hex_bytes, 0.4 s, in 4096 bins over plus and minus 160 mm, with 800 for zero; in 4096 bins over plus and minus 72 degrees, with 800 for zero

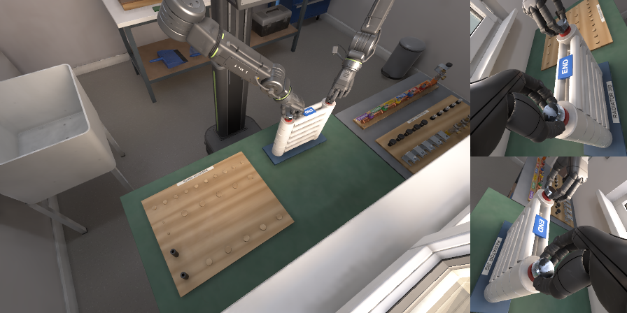R 212 608 575, -1 100 0, 99 1 15, 23, tips 13 22 104, 21 58 105, 5 57 105, -8 34 49, -18 33 45. L 389 609 672, -1 100 1, 48 0 88, 23, tips 14 -21 104, 20 -56 105, 5 -57 105, -8 -34 50, -18 -33 45. Base. Camera 1642, 2 84 54, 100 -2 0

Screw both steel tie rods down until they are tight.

8108067FD804806A47E728008008008008008008008008007F480C7EC7FF80D7F87FD7F680A8047F7A3DE747F07F67EF8058057FA8017F17F78017F57E97FD7F37EB800800800
